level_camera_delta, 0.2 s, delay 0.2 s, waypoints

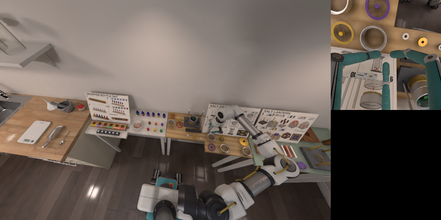R 388 902 395, 0 100 1, -87 -1 49, 20, tips 0 -18 198, 14 8 198, -13 8 198. Base. Camera 1876, 0 82 57, 100 1 0

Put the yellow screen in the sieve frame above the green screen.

R561514484500500500498t500500500i500500500m500500500 B500500500
